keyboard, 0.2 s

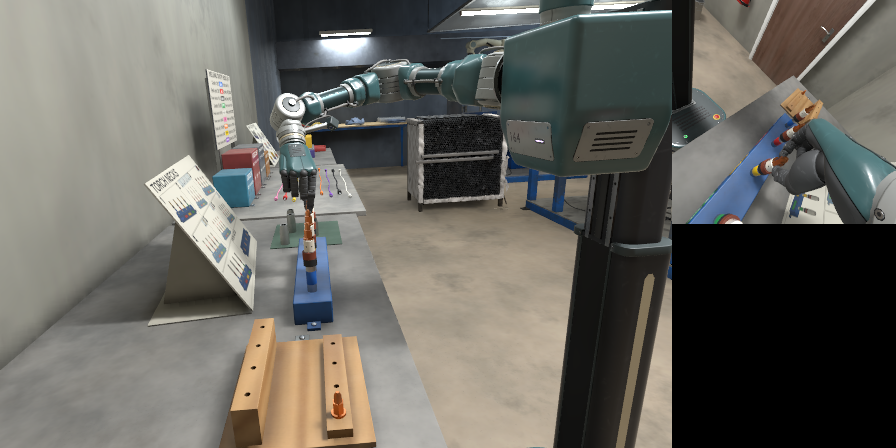R -74 217 875, 0 100 0, 25 0 -97, 5, tips 17 34 124, 15 63 126, 6 45 63, -10 43 56, -22 41 51. Base. Camera 1180, -2 29 96, 100 5 0

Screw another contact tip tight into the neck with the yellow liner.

> s1 q22
